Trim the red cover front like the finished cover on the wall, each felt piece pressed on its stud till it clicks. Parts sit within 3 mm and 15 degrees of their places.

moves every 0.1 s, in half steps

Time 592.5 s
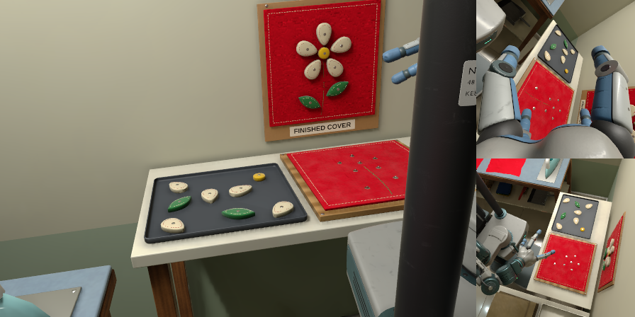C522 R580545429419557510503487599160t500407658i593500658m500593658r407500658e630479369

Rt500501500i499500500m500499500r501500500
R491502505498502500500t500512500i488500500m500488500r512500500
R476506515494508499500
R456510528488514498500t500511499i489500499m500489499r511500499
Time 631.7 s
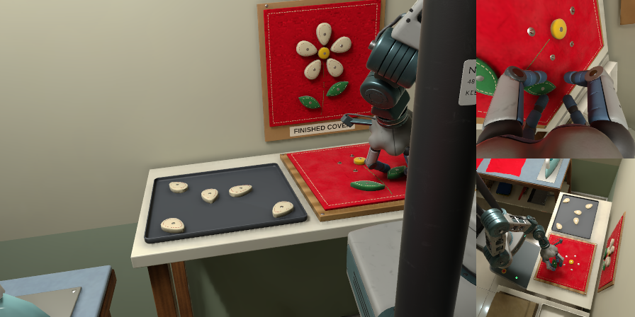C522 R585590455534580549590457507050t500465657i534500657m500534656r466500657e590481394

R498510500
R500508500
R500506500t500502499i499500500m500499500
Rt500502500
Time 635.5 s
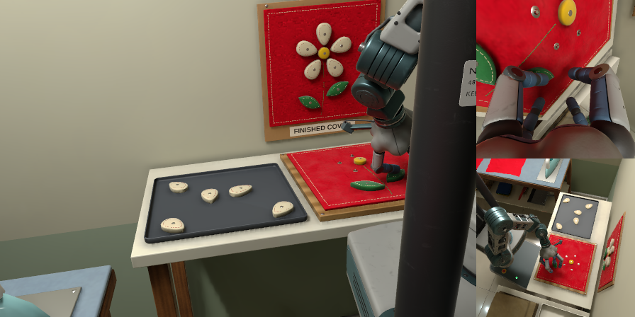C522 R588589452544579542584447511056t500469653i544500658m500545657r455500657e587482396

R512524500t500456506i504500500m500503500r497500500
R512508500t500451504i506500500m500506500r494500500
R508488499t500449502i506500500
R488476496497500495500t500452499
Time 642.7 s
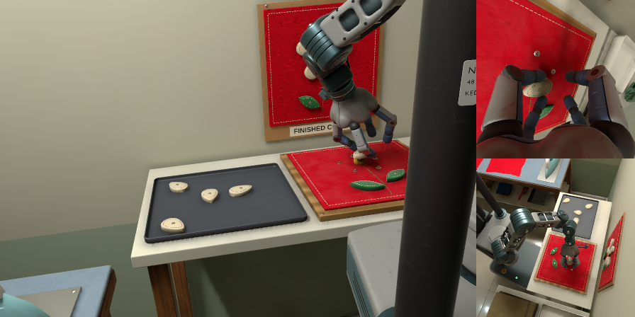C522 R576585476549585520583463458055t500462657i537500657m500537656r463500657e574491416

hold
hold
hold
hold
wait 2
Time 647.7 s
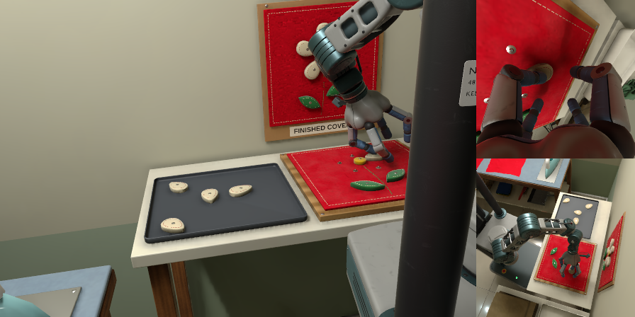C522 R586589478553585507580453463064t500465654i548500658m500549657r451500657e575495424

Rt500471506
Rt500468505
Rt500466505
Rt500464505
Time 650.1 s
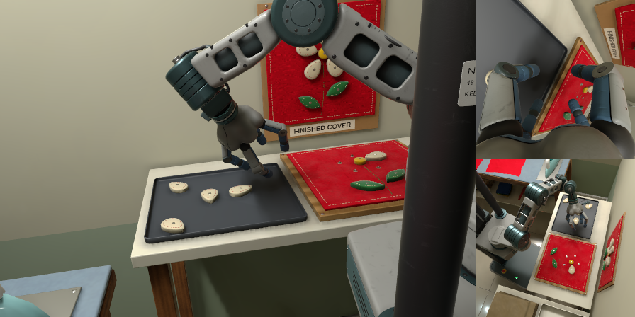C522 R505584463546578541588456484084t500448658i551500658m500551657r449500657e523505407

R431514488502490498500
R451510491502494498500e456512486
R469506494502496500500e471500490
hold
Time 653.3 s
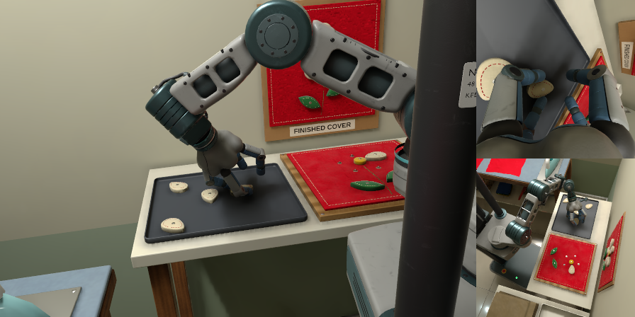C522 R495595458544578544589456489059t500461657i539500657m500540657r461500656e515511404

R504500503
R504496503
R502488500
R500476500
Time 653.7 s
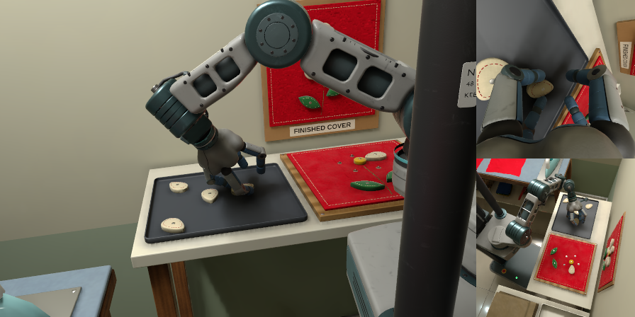C522 R496594459545578544589455489059t500461657i539500657m500539657r461500657e515510404

R502466498
R516460498500496500500
R536458499500490500500
R561464500500484500500
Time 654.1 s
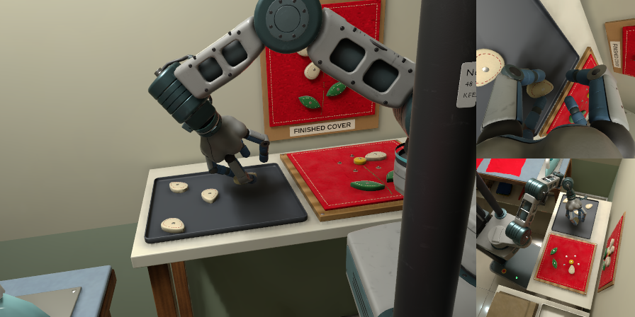C522 R499586459543578546589455492059t500461657i539500657m500539657r461500657e520504403

R577476498500480498500
R589488496500476498500
R598496495500474500500
R602500496498472502500
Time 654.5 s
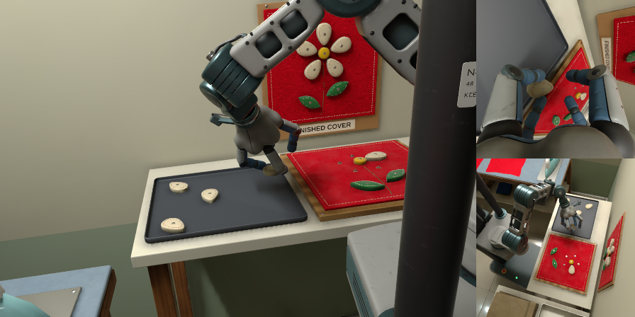C522 R515582458536577552589455505059t500461657i539500657m500539657r461500657e542493401

R600500496498472500500
R598500495498474500500
R598502495498474500500
R600504496500474500500
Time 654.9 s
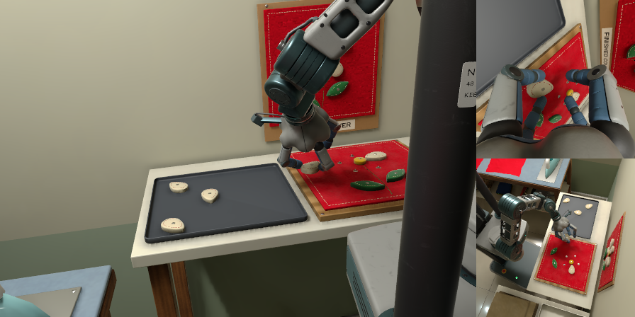C522 R536583458525578558586455523059t500461657i539500657m500539657r461500657e566485397

R598504495500474500500
R587506496498476500500
R575506498498480500500
R555504497500486500500e558494478
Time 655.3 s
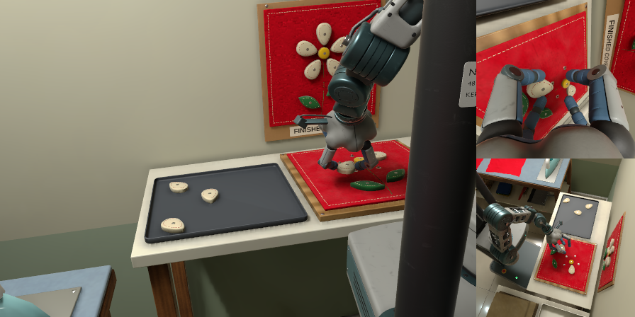C522 R555584457513578562580455539059t500461657i539500657m500539657r461500657e585480393

R536502499500490500500e539500479
R518500498e520502489
R504502501
hold
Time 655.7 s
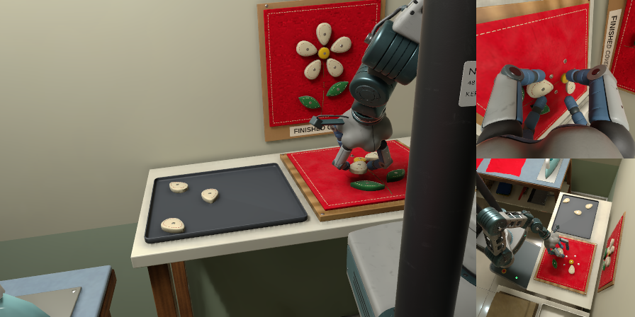C522 R561584457509578563578455544059t500461657i539500657m500539657r461500657e590480391

hold
hold
hold
hold
R502500514
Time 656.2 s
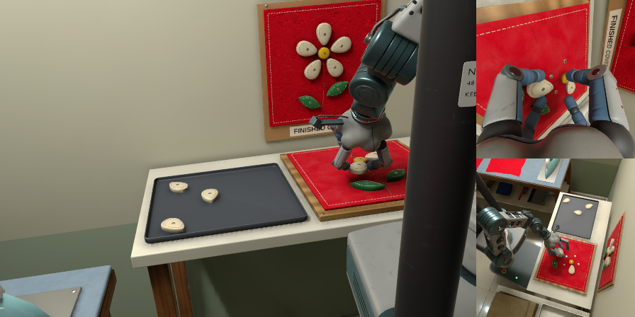C522 R561584457509578562578455544059t500461657i539500657m500539657r461500657e590480391

R504502529
R506508543500502500500
R508510547
R507512539
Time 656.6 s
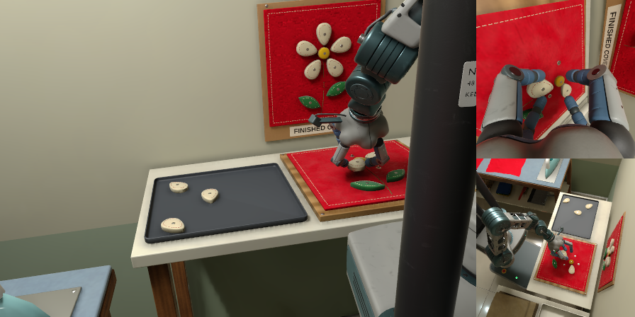C522 R563586465510578562578455543059t500461657i539500657m500539657r461500657e588481395

R504510527
R502514514
R499518504
R500516500
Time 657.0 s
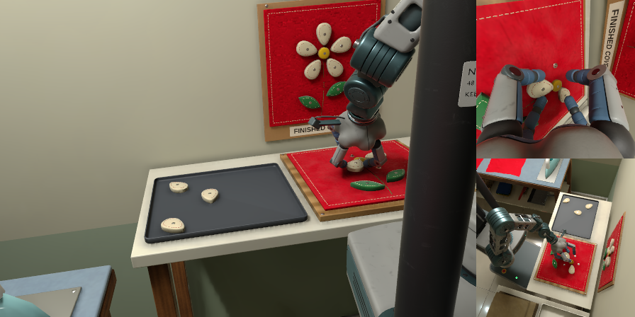C522 R563589468510578562578455543059t500461657i539500657m500539657r461500657e586483398

R500510498
R502508498
hold
R500502500
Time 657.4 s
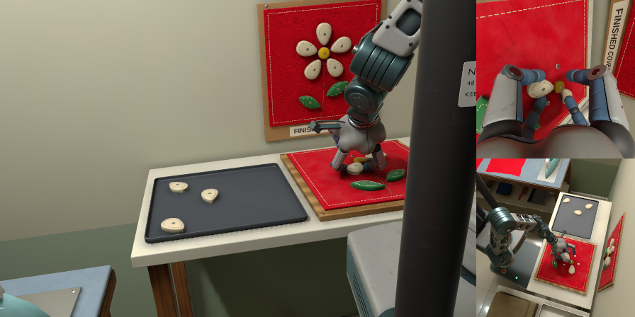C522 R563591468510578562578455543059t500461657i539500657m500539657r461500657e585483399

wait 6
Rt500500501i501500500m500501500r501500499
R500500500t500496501i505500501m500505501r496500500
R500498500t500491501i510500501m500509501r491500501
R500496500t500490501i510500501m500510501r490500501
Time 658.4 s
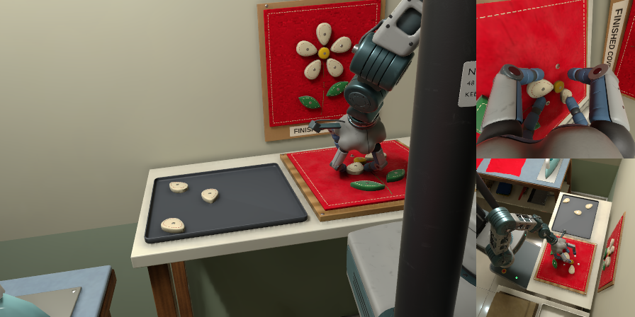C522 R563590468510578562578455543065t500458657i543500657m500543657r458500657e585483398

R500494500t500490500i507500500r491500500
R500494500t500492500r492500500
R500488500t500494500r496500500
R502480500500502498500t500496500r499500500
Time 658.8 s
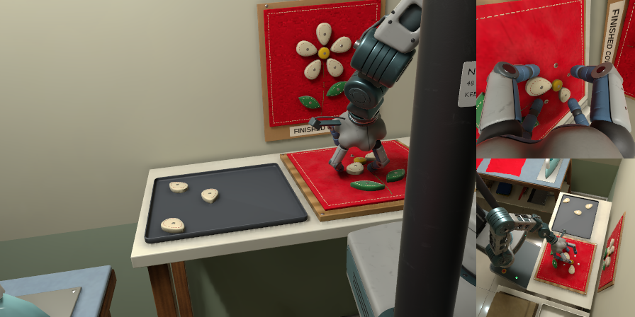C522 R563588468510578562578455543083t500448658i550500658m500549658r449500657e586482398

R510474501499502492500t500501500r501500500
R520476503498500486500
R531482506497500477500t500503500
R536490505495500475500
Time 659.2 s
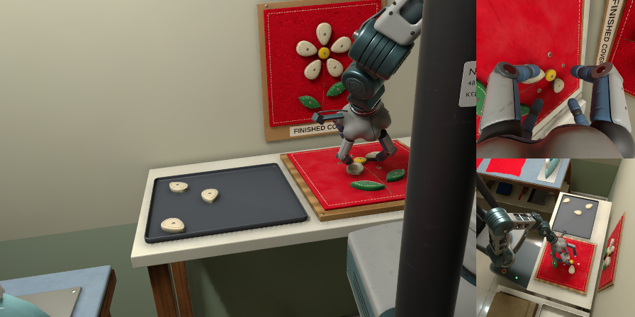C522 R568584469518577561574448544081t500449658i550500658m500550658r450500657e587481397

R524498503497500481500
R514502502499500490500
R504506501
R500510500
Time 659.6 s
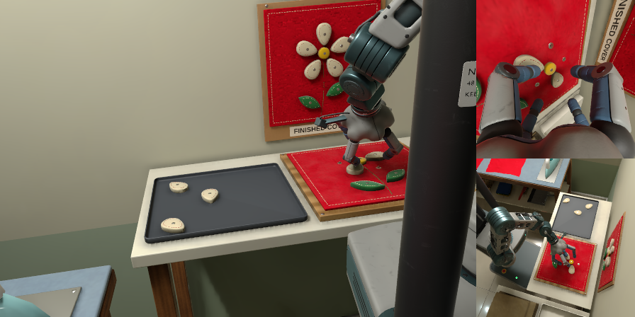C522 R571584469525576560569442545081t500450658i550500658m500550658r450500657e585482398

R498514500
R498518500
R498524500
R500528500t500495501
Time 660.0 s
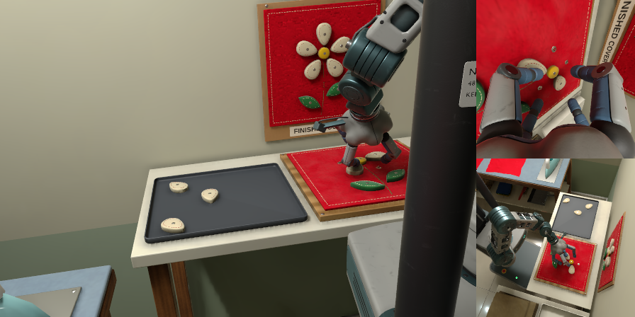C522 R570587469524576560569443545072t500458655i550500658m500550658r450500657e584483399

R504528501t500491502
R506528503t500487503
R508526503t500483504
Rt500479505
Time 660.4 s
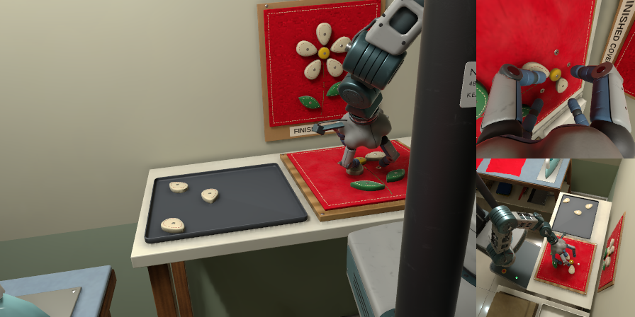C522 R569588468522577560570444545067t500463654i550500658m500550658r450500657e583483400

Rt500475505
Rt500472505
Rt500470505
Rt500468505
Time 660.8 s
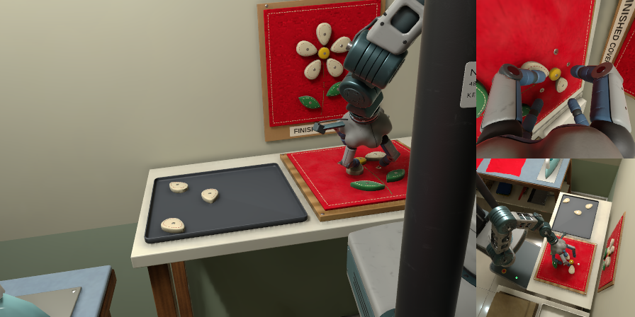C522 R569587468522577560570444545069t500462654i550500658m500550658r450500657e583483399

Rt500465505
Rt500464504
Rt500463503
Rt500463502
Rt500462502
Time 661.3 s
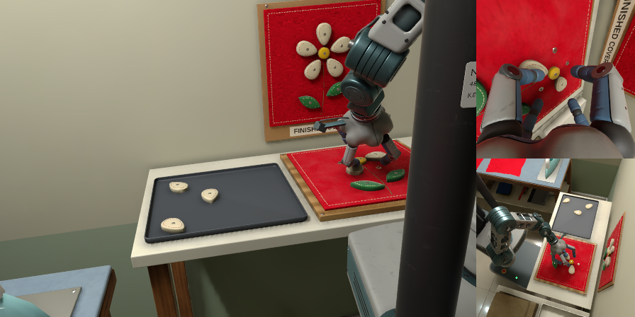C522 R570587469522577560570445545071t500459656i550500658m500550658r450500657e584483399

Rt500461501
Rt500460501
Rt500459501r501500500
R504516503t500457499i502500500m500502500r499500500
R504496503t500456499
R488484496499498494500
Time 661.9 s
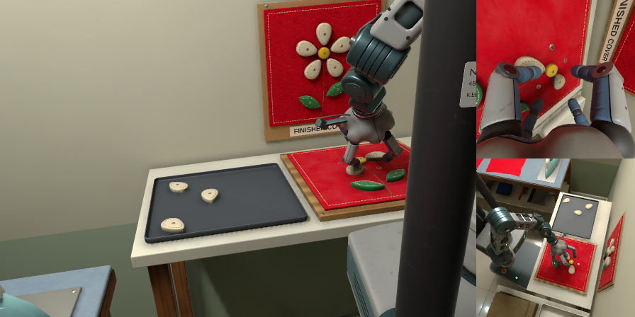C522 R572585469523577560570444544084t500448657i551500657m500551658r449500657e586482398

R466478485498494498500
R444486480498490500500t500477497
R431492476500490502500t500512501
R416498468497488504500t500528503
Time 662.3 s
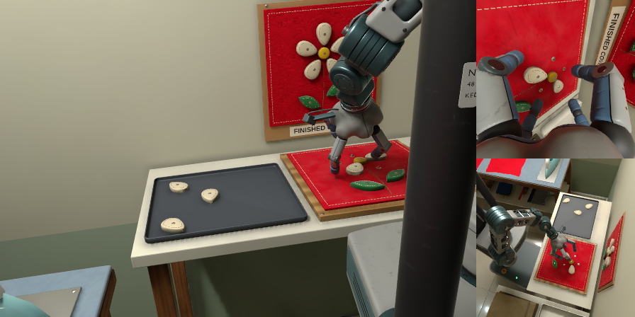C522 R561581465519578560568446549113t500419656i551500657m500551658r449500657e585481396

R406502465497484506500t500528502
R402502464497484508500t500517500
R404502464497484508500
R404502464495484507500
